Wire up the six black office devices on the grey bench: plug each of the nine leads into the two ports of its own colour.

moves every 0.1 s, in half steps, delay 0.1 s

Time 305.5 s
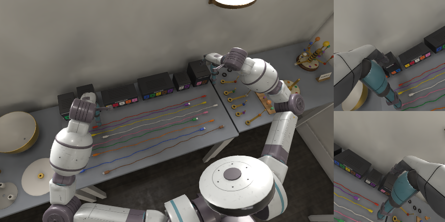C562 R573728439500600500462500592119t521486652i530630654m506630655e680731391 L424732372500600500538500408119t522514652i530370654m506370654e408744258

hold
R500496500 L500496500
R500488500e497496501 L500488500e502500508
R499476497e494488501 L501476498e504498512
R499466497e496476499 L501466498e506488513
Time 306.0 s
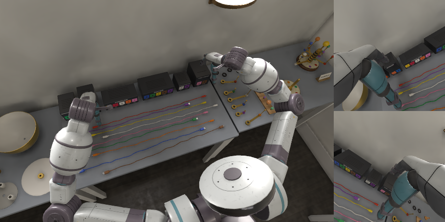C562 R573727439499600500462500592119t521486652i530630654m506630655e680730391 L424730372500600500539500408119t522514652i530370654m506370654e408744259

R501458498e494468498 L501458498e507480514
R503450499e494462498 L501450498e507472514
R500444500e492456497 L500444500502500501500e508466517
R500444500502500501500e495454497 L500446500e507464514
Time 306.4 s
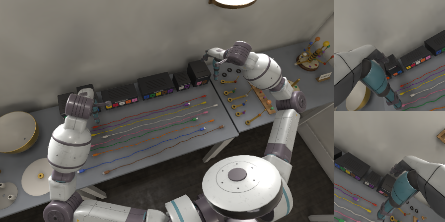C562 R573717438499600499462500592119t521486652i530630654m506630655e679724391 L424721371500600501538500408119t522514652i530370654m506370654e409740262

R498452499e498456496 L500452500e506464509
R500454500e498456496 L500452500e506460509
R500452500e498454496 L502452501e506460509
R500452500e498454496 L500452500e506460506
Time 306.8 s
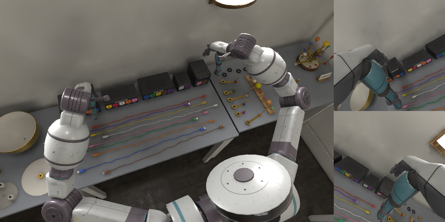C562 R573706438499600500462499592119t521486652i530630654m506630655e678715390 L424710372500600501539501408119t522514652i530370654m506370654e410732264

R500454500e498454496 L500452500e506460506
R500452500e498454496 L498452499e506458506
R500454500e499454494 L500456500e505460503
R500454500e499454494 L500454500e505460503
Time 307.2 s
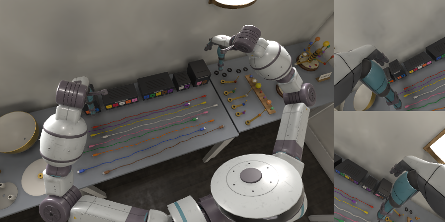C562 R573696438499600500462500592119t521486652i530630654m506630655e677705389 L424700371500600501539501408119t522514652i530370654m506370654e412724266

R500456500e499456494 L500456500e505462503
R501458498e499458494 L500458500e506462502
R501458498e500456493 L501458498e506460499
R500454500e501452491 L501456498e506458499
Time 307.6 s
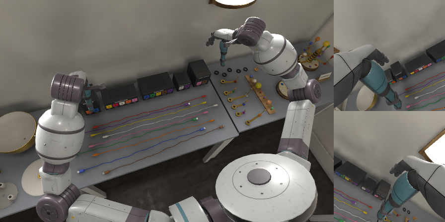C562 R573687438499600500462500592119t521486652i530630654m506630655e677696388 L424691371500600501539501408119t522514652i530370654m506370654e413716267

R500456500e501454491 L500456500e507460500
R501454498503500499500e502452489 L500454500e507458500
R500456500e502452489 L500456500e508458498
R500460500500500500500e500452488 L500460500e508460498
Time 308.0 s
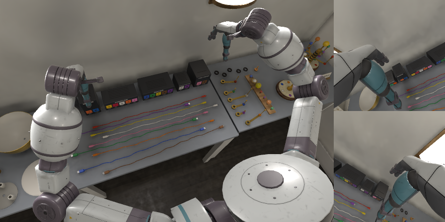C562 R573678438499600501462499592119t521486652i530630654m506630655e677686386 L424682371500600501538501408119t522514652i530370654m506370654e414707267

R500462500e502454487 L500462500e511462498
R500466500e503452485 L500464500e512462493
R499474502500500500500e504454483 L501472503e513464492
R499486502498500499500e503466485 L499486504e512476493
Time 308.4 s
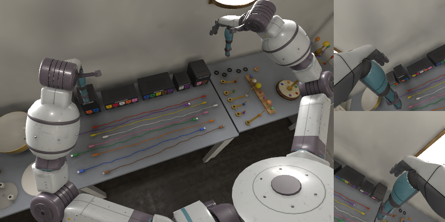C562 R573670438499600501462499592119t521486652i530630654m506630655e677676383 L424674371500600501539501408119t522514652i530370654m506370654e416699266

R499500504e500486493 L498500503498500499500e509494501
R498508506 L498508503e506504506
hold
hold
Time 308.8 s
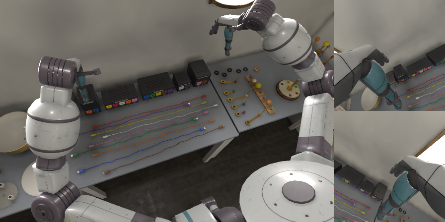C562 R573671439500600499462501592119t521486652i530630654m506630655e678672382 L424675372501600500539500408119t522514652i530370654m506370654e418697265

hold
R502494497500500500500
B501501500
B503505499
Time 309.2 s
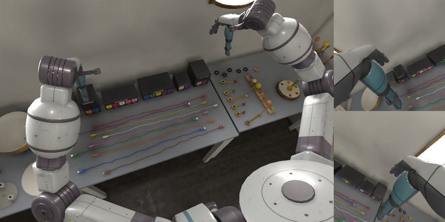C562 R573670439500600500462500592119t521486652i530630654m506630655e678672382 L424674372500600500539500408119t522514652i530370654m506370654e418697266

B508511498
B512518497
B516524496
B519529495
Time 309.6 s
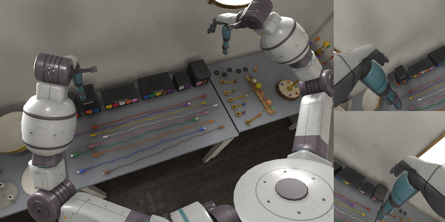C562 R569670440499600500462500593119t521486652i530630654m506630655e674672382 L420673374500600500538500407119t522514652i530370654m506370654e414697267

B522533495
B524536494
B525537494
B525536493
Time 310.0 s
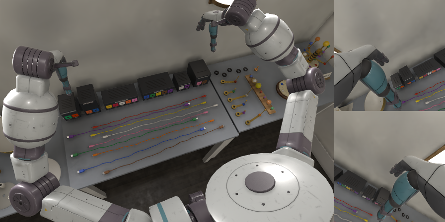C562 R555670444500600500464500593119t521486652i530630654m506630655e660672384 L405674380500600500536500407119t522514652i530370654m506370654e399697273

B524535494
B522533494
B520529495
B517525496
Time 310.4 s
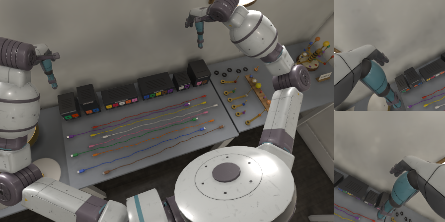C562 R541670448500600499465500594119t521486652i530630654m506630655e645672386 L390674387501600500535500406119t522514652i530370654m506370654e382697280

B513519497
B509513498
B504506499
hold
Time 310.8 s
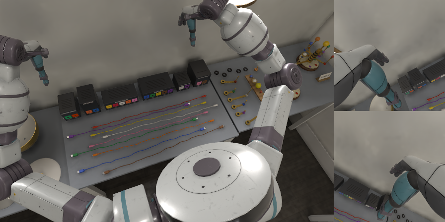C562 R534670450500600499466501594119t521486652i530630654m506630655e637672388 L382674391501600500534500406119t522514652i530370654m506370654e372697284

hold
E497501
E482505
E463510
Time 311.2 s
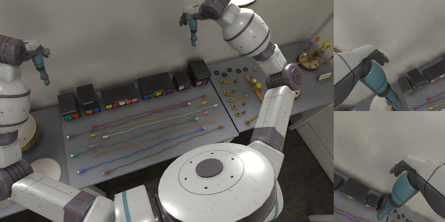C562 R536670450499600500466500594119t521486652i530630654m506630655e637672388 L384673390500600500534500406119t522514652i530370654m506370654e372697284

E453513
E461511
hold
hold
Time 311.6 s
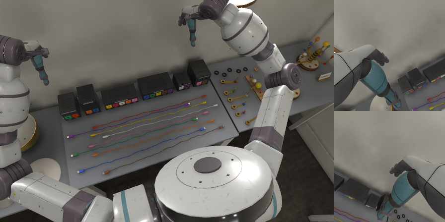C562 R535670450500600500466500594119t521486652i530630654m506630655e636672388 L383674390501600500534500406119t522514652i530370654m506370654e372697284

hold
hold
hold
hold
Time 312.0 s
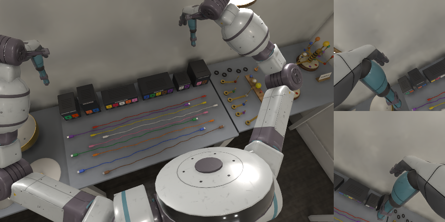C562 R535670450500600500466500594119t521486652i530630654m506630655e636672388 L383674390500600500534500406119t522514652i530370654m506370654e372697284

hold
Li499500500m500506500
R500500500 Li496500500m500535495
Li494500499m501564471
Li493500499m502563449
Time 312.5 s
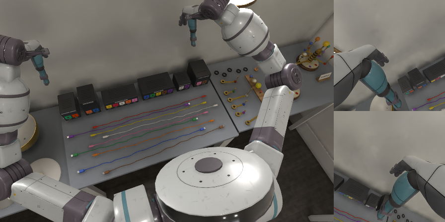C562 R535670450500600500466500594119t521486652i530630654m506630655e636672388 L383674390500600500534500406118t522514652i529370654m506381654e372697284

Lm503539446
L500500500
hold
Lm500501496
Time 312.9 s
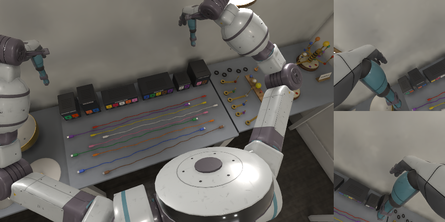C562 R535670450500600500466500594119t521486652i530630654m506630655e636672388 L383674390500600500534500406086t522514652i522370653m508445597e372697284

hold
hold
Ri498500500m500488500
Ri495500500m500458491
Ri493500499m501433464
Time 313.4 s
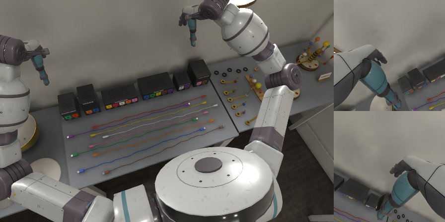C562 R535670450500600500466500594119t521486652i529630654m506623655e636672388 L383674390500600500534500406085t522514652i522370653m508446593e372697284

Ri494500499m503440445
Rm501467454
Rm500490474
Rm501497491
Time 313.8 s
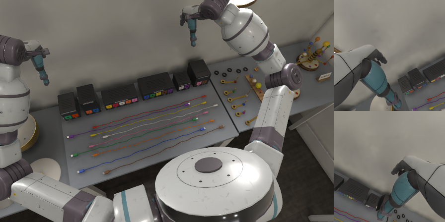C562 R535670450500600500466500594085t521486652i522629653m508555601e636672388 L383674390500600500534500406085t522514652i522370653m508446593e372697284

Rm501500494
hold
hold
hold
hold
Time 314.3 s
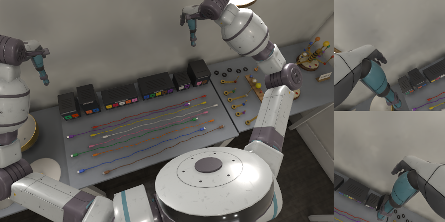C562 R535670450500600500466500594085t521486652i522629653m509555593e636672388 L383674390500600500534500406085t522514652i522370653m508446593e372697284

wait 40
R498502499499500502500
R493506495496500505500
R486510491494500511500
R481514489492500516500e510508495
R476518485489500519500e513508494
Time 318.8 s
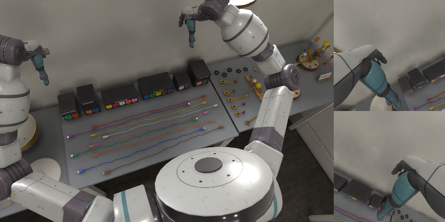C562 R533671449494600497466501594085t521486652i522629653m509555593e637673388 L383674390500600500534500406085t522514652i522370653m508446593e372697284

R471520481485502524500e513510494
R464522475479502529500e515516493
R459520471475504534500e518520491
R457518466471506539500e520522490
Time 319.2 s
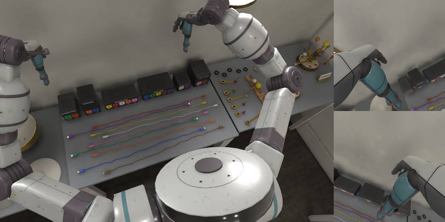C562 R525675444477596485467507594085t521486652i522629653m509555593e639675387 L383674390500600500534500406085t522514652i522370653m508446593e372697284

R455516461468508544500e524526487
R456510457462510546500e526526486
R457500455455512548500e527526484
R459498454448514550500e529530483
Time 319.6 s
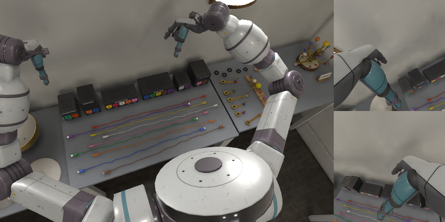C562 R515677435449579466469519593085t521486652i522629653m509555593e644680384 L383674390500600500534500406085t522514652i522370653m508446593e372696284

R462484457443516554500e531528479
R469478461434520555500e534530476
R477468470427522555500e535530474
R488466481421524555500e537530473
